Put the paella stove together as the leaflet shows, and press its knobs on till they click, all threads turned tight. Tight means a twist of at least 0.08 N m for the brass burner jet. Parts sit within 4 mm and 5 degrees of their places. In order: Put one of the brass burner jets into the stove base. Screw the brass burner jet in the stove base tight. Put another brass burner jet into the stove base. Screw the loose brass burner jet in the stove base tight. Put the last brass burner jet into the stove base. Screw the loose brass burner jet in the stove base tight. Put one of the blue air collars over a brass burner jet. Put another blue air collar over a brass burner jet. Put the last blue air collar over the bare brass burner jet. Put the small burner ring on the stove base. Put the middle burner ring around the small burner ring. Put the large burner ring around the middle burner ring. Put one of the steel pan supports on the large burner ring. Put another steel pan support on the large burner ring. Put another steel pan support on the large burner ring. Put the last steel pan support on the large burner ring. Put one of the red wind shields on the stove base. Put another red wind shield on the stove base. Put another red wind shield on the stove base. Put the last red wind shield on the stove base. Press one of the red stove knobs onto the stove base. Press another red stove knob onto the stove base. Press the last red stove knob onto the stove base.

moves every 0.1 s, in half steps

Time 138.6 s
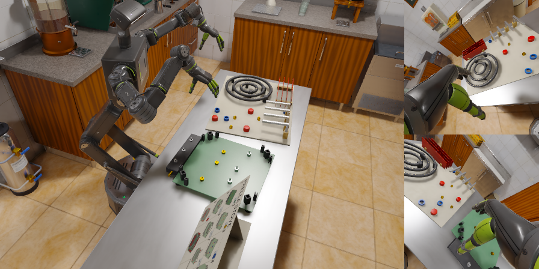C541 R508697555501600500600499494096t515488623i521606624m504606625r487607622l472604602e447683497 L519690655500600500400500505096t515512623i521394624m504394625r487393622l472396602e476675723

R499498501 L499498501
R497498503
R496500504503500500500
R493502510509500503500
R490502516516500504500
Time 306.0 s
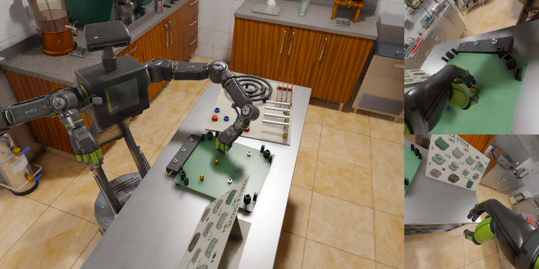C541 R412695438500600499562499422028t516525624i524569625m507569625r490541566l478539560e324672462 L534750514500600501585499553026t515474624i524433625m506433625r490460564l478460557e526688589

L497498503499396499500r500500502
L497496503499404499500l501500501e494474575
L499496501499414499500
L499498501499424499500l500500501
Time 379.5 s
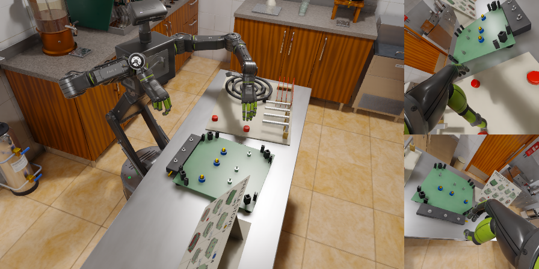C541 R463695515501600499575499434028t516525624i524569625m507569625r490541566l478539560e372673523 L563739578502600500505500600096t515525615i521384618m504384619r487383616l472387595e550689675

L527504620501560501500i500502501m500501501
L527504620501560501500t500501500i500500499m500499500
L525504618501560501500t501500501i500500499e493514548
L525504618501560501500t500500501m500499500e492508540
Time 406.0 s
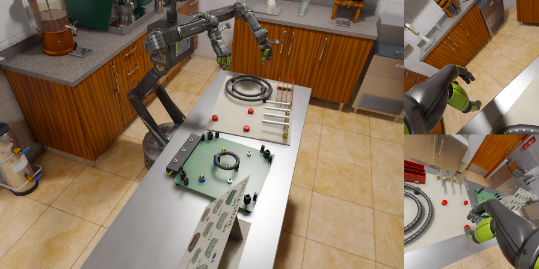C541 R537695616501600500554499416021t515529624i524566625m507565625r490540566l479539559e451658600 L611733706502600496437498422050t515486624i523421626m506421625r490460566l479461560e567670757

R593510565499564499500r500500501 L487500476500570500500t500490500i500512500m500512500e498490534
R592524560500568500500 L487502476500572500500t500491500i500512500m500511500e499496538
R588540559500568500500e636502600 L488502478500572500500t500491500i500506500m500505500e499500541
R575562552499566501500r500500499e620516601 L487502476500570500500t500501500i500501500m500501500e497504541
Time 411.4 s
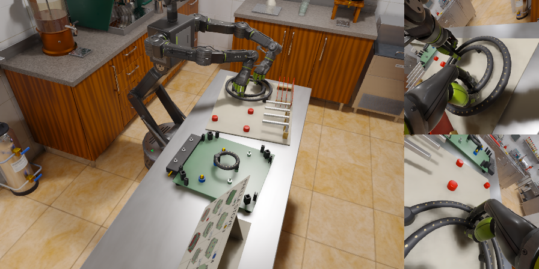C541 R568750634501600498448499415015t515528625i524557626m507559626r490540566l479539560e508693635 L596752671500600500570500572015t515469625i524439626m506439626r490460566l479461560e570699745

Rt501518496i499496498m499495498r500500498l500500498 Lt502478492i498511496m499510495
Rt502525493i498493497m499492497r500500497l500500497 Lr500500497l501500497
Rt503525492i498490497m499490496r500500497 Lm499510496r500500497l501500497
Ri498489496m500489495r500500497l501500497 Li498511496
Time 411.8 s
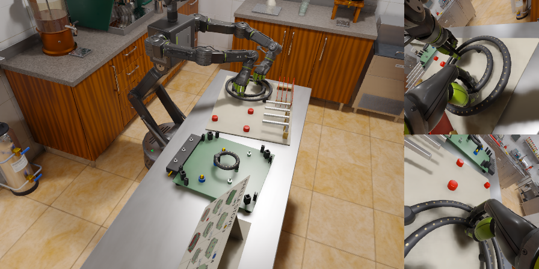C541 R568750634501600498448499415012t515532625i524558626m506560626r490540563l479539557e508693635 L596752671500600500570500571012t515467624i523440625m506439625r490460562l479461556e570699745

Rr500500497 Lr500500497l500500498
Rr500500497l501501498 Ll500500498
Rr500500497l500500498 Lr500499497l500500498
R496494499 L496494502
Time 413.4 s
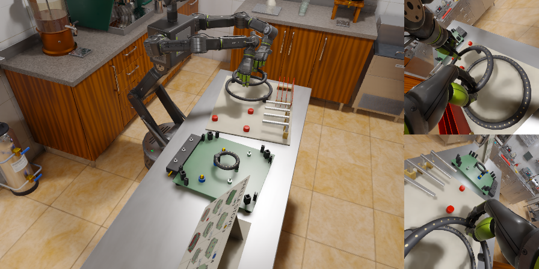C541 R569724618501600498472499404012t515532625i524558626m507559625r490542556l478541551e500673628 L587725662500600500549500587012t515467624i523440625m506439625r490458556l478459551e570684748

R517494447499458499500 L454496467500456500500
R516496452499458499500 L451498467497456500500e496470510
R516496454499456499500 L451498464497458500500
R516496457499456499500 L451498461500458500500
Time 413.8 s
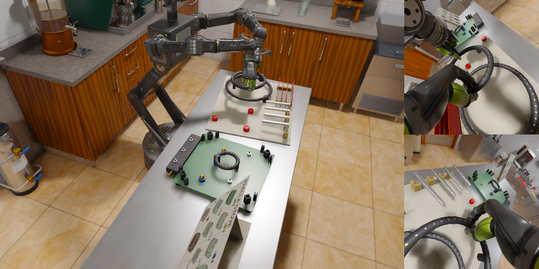C541 R574723607501600498504498400012t516532625i524558626m507559625r490542556l478541551e495673621 L578725654500600499519500598012t515467624i523440625m506439625r490458556l478459551e569677751

R516496460501458499500 L451498459500458500500
R518498461501458499500 L450498454499456499500
R516496463499458499500 L451496450499456499500e468444450
R513496463499458499500 L451496447500458500500e460444437
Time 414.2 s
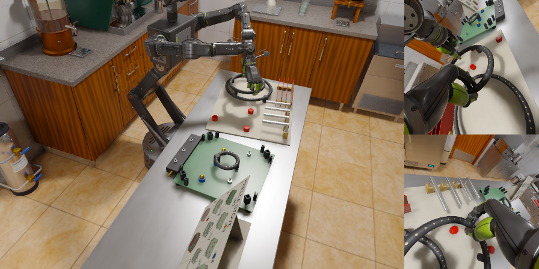C541 R578723599500600498534498406012t516532625i525558626m507559625r490542556l478541551e491675615 L568725644501600500487501599012t515467624i523440625m506440625r490458556l478459551e564667744

R511496466500460497500 L452496443500460500500e455454429
R509496467500462497500 L455498443499462499500e455466426
R505498472500470500500 L465498450499470499500e459480436
R501496479500480500500 L475496462499478501500e468490450
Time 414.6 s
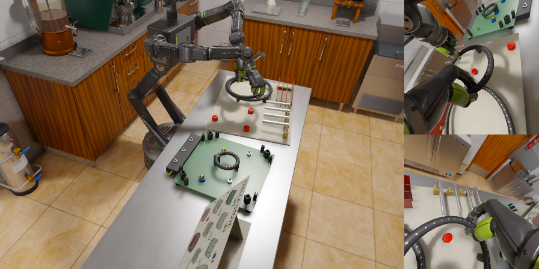C541 R580723590501600498558498419012t516532625i525558626m507559626r490542556l478541551e487677610 L559725632501600500462501593012t515467624i523440625m506440625r490458556l478459551e554658729

R500496492 L487496482499488501500
R500494503500496497500
hold
R499496507500500500500
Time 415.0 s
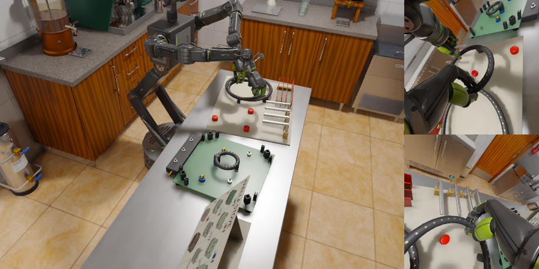C541 R580723589502600498562497422012t516532625i525558626m507559626r490542556l478541551e486677609 L557725629501600499457501590012t515467624i523440625m506440625r490458556l478459551e552658726

R499496504i497488495r500501500l500501500 L499496501
hold
hold
B500498501
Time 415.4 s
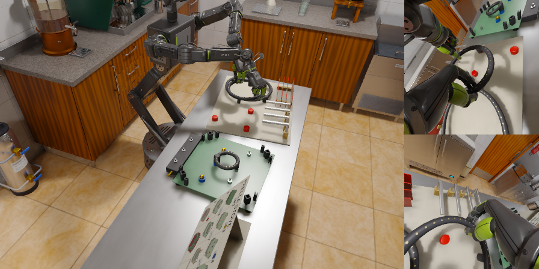C541 R580723589501600498562498422012t516532625i524559625m507560626r490543556l478542551e486677609 L557725629501600499457501590012t515467624i523440625m506440625r490458556l478459551e552658726

B499494502
B499489504
B499484506
B499479508
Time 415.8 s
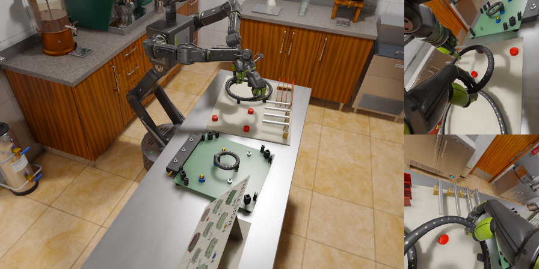C541 R579723587501600498563498422012t516532625i524559625m507560626r490543556l478542551e485677606 L556725627501600499456501590012t515467624i523440625m506440625r490458556l478459551e549658724

B498475509
B497471511
B497468512
B497464513
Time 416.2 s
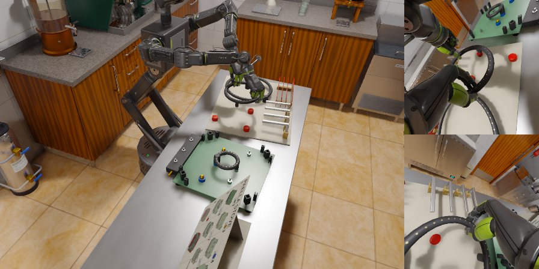C541 R576723581501600498565498424012t516532625i524559625m507560626r490543556l478542551e481677597 L552725620501600499454501589012t515467624i523440625m506440625r490458556l478459551e542658717

B497459515
B497456517
B497453518
B497450518
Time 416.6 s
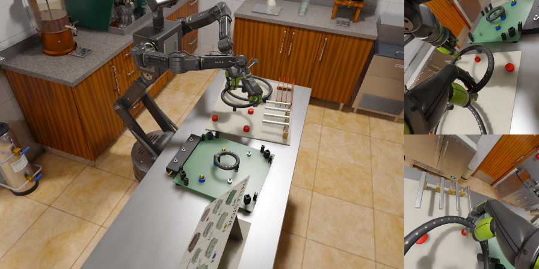C541 R572723572501600498569498428012t516532625i524559625m507560626r490543556l478542551e477677583 L546725610501600499449501586012t515467624i523440625m506440625r490458556l478459551e532658705

B496446520
B496443521
B496442522
B496439522
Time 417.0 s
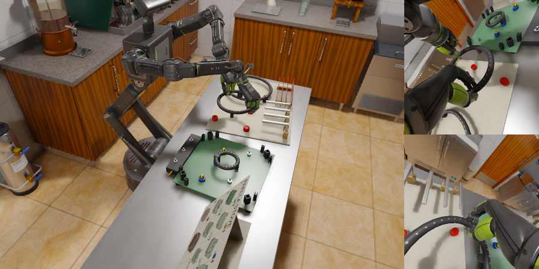C541 R567723559502600498573498432012t516532625i524559625m507560626r490543556l478542551e471677565 L539725595501600499444501583012t515467624i523440625m506440625r490458556l478459551e519658690

B496438523
B496436524
B496436524
B496434524
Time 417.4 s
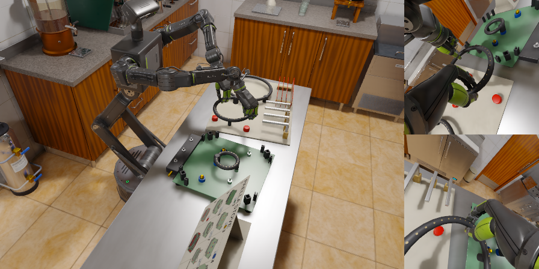C541 R563723545502600498578498437012t516532625i524559625m507560626r490543556l478542551e467677544 L532725579501600499438501579012t515467624i523440625m506440625r490458556l478459551e505658672

B496434524
B495433525
B495433525
B496435524
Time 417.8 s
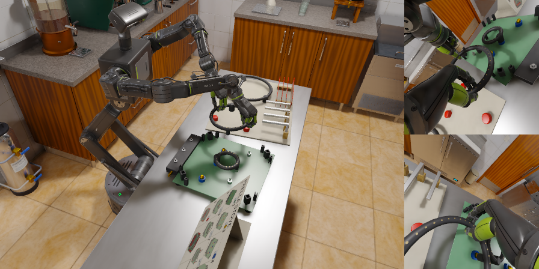C541 R560723529502600499582498443012t516532625i524559625m507560626r490543556l478542551e464677521 L526725561501600500433501574012t515467624i523440625m506440625r490458556l478459551e492658652

B496434524
B496436524
R497496503 B496438524
B496440523
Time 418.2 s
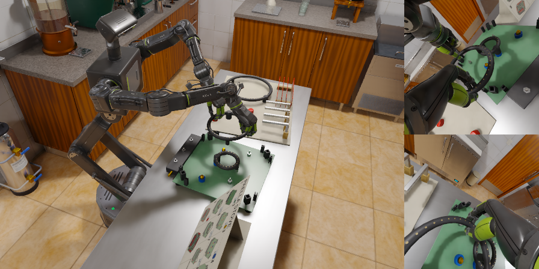C541 R558723514502600499586498449012t516532625i524559625m507560626r490543556l478542551e463677500 L522725543501600500427501569012t515467624i523440625m506440625r490458556l478459551e482658632

B496441522
B496443520
B496446520
B496449519
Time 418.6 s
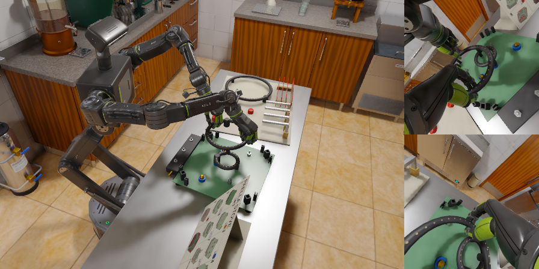C541 R556723501502600499589498455012t516532625i524559625m507560626r490543556l478542551e463677480 L519725527501600500423501564012t515467624i523440625m506440625r490458556l478459551e473658613

B497453518
B497456516
B497459515
B497463514
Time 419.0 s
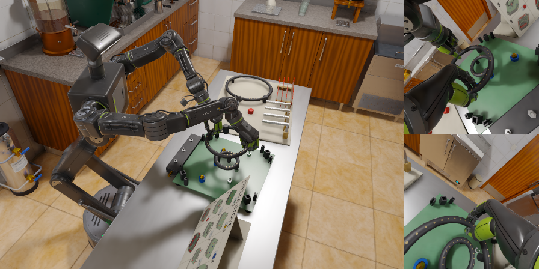C541 R556723490502600499591498459012t516532625i524559625m507560626r490543556l478542551e464677465 L518725515501600500420501560012t515467624i523440625m506440625r490458556l478459551e468658599

B498466513
B498470511
B498475509
B498480507
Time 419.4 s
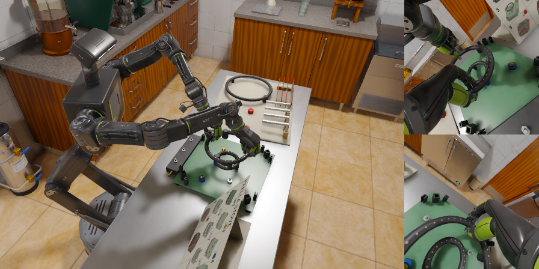C541 R557723482502600499593498463012t516532625i524559625m507560626r490543556l478542551e465677454 L517725506501600500418501557012t515467624i523440625m506440625r490458556l478459551e464658588

B499484506
B499489505
Lt503479492i499510497m500509496r500499499l500499500 B499493503
hold
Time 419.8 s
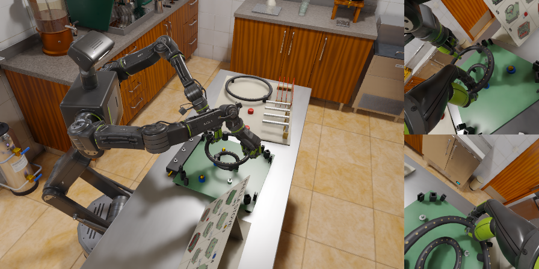C541 R557723480502600499593498464012t516532625i524559625m507560626r490543556l478542551e465677450 L517725503501600500417501556012t515467624i523440625m506440625r490458556l478459551e463658584

hold
hold
hold
hold
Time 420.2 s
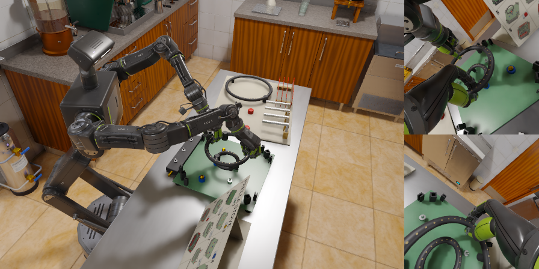C541 R557723480502600499593498464012t516532625i524559625m507560626r490543556l478542551e465677450 L517725503501600500417501556012t515467624i524440625m507440625r490457556l478458551e463658584

R496498502 L497498500e506498497
R496510504 L499510504
R497524509 L499526507499502499500e514520505
R496542510499500501500 L499542507e519540510
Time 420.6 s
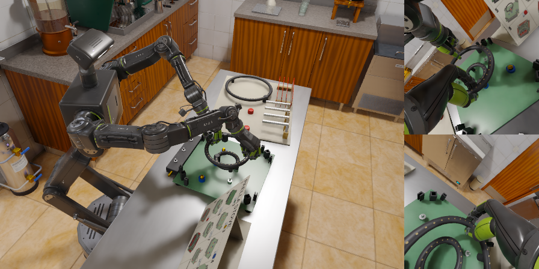C541 R557726480502600499593498464012t516532625i524559625m507560626r490543556l478542551e466678450 L517729503501600500418501557012t515467624i524440625m507440625r490457556l478458551e464658584

R496544507 L500544506
R496540504 L499536504
R494528503 L496524502e513528501
R494512503 L494512500e510522501
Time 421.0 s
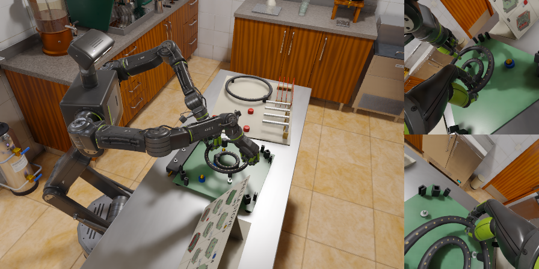C541 R557735481502600499593498464012t516532625i524559625m507560626r490543556l478542551e467682450 L517737504501600500418501557012t515468624i524441625m506440625r490457556l478458551e467665585

R496502502 Le504510498
hold
L499496501
hold
hold
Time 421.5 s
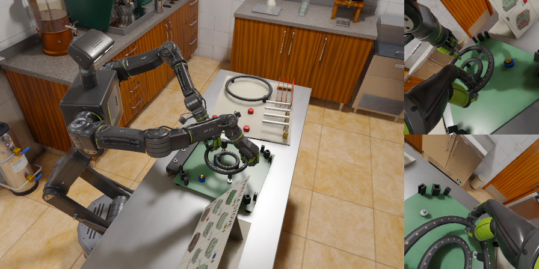C541 R557736481502600499593498464012t516532625i524559625m507560626r490543556l478542551e467682450 L517738504501600499418501557012t515468624i524440625m506440625r490457556l478458551e467665585

L499496501499500501500
R499498504494498503500 L500496503494498503500
R502500507489498506500 L503498503490496504500
R502502507 L502500504493498504500
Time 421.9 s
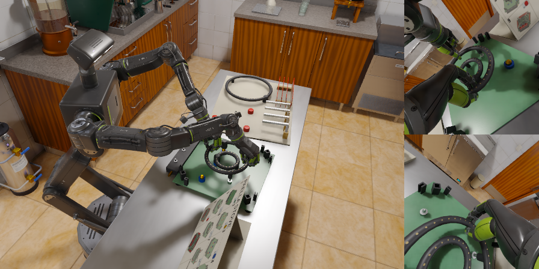C541 R557736481500600495594499465012t516532625i524559625m507560626r490543556l478542551e468683453 L517738504499600496417502556012t515468624i524441625m506440625r490457556l478458551e468667587

R497502506 L500502503
R496504502 L497504500
R494506500 L496506499
R496508502 L497508500
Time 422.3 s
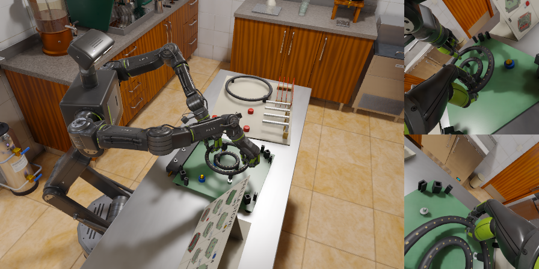C541 R558738481499600494594499465012t516533625i524559625m507560626r490543556l478542551e468684453 L518740504498600495417501556012t515468624i524441625m506440625r490457556l478458551e468668587

R497508503 L497508503
R496508504 L497508503
R494506503 L497508503
R496506502 L497508500
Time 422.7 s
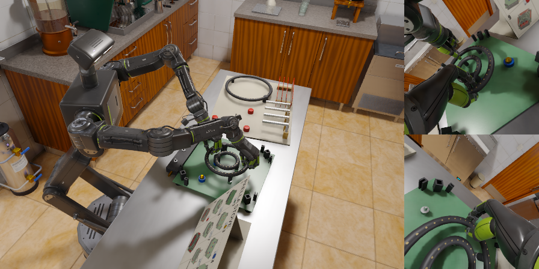C541 R558740481499600494594499465012t516533625i524559625m507560626r490543556l478542551e468685453 L518743504498600495417501556012t515468624i524441625m506440625r490457556l478458551e468669587

R496506502 L497508500
R496506502 L499506501
R496504502 L497504503
R496504502t501522492i498489496m498488494
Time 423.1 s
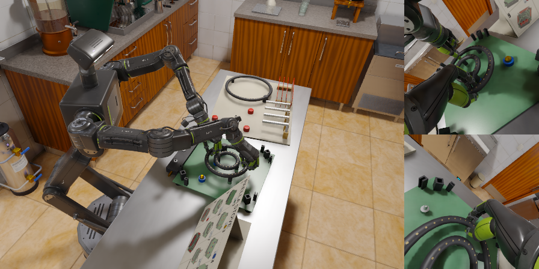C541 R558742481499600494594498465012t516533625i524559625m507560626r490543556l478542551e468686453 L517744504498600495417502556012t515468624i524441625m506440625r490457556l478458551e469670586

R497496503 L499496501
L499496501
hold
R496496502
hold
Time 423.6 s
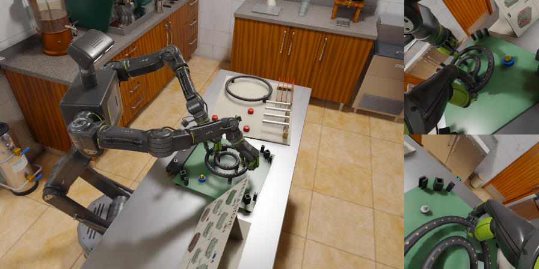C541 R558742481499600494594499465012t515533625i524559626m506560626r490543556l478542551e468686453 L518744504498600495417501556013t515468624i524440625m506440625r490457556l478458551e469670586

hold
Rt502518494i498491497m500490496 Lt503482494i499508497m499506497
Rt501507498i499496499m500496499 Lt501493498i500503499m500502499
Rt500499500i500501500m500501500 Lt500501500i500499500m500499500
R496496502t500497500i500503500m500503500 Lt500503500i500497500m500497500
Rt500495500i500505500m500505500 Lt500504500i499496500m500496500
Ri500506499m500505499r500500503l500500502
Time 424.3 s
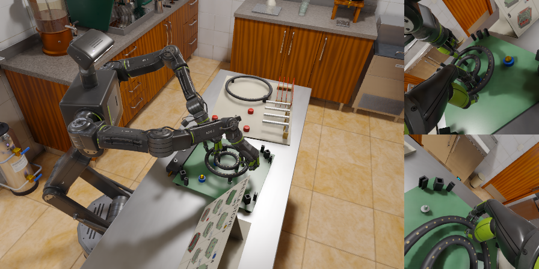C541 R557742481499600494594499465021t515528625i524563626m506564626r490543556l478542551e468686453 L518744504498600495417501556019t515472624i524437626m506438624r490457556l478458551e469670586

Rt500498500r500499504l501498505 Lt500501500i500498500
Ri500502500m500501500r500498507l501497506 Lm500497501
Rl500499503
Rr500500503l500500502 Lm500496501
